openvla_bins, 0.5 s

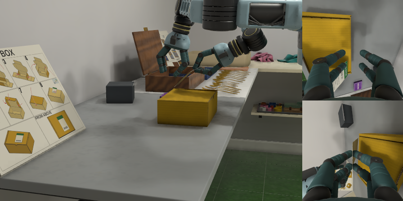R 167 -116 1481, -84 43 33, 47 88 4, 0, tips 19 -6 130, 19 6 130, -19 5 130, -19 -6 130. L 66 -104 1432, -24 94 25, -93 -29 22, 32, tips 19 24 131, 19 -24 131, -19 -24 131, -19 24 131. Base. Camera 1139, -1 -98 -19

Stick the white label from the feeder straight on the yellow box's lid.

129 137 110 130 126 136 1 128 128 128 128 128 128 128 128 128 128 128 128 130 126 140 128 128 128 75 128 128 128 128 128 128 128 128 128 128 128 128 128 128 128
